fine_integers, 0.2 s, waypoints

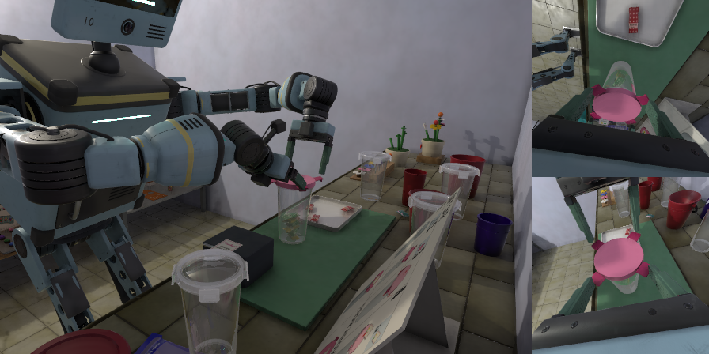R 538 150 196, 5 81 -58, 100 -7 0, 95. L 544 264 206, -2 -34 -94, 100 -7 1, 94. Base. Camera 898 -572 450, -47 83 -29, 87 50 2
53794,15007,19574,-17119,-15951,-8812,9479,54449,26382,20574,21035,19580,-3667,9400,0,0,0

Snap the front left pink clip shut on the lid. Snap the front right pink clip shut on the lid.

53699,15124,18046,-17130,-15947,-8817,9429,54408,26185,19065,21034,19573,-3665,9400,-10,-9,0
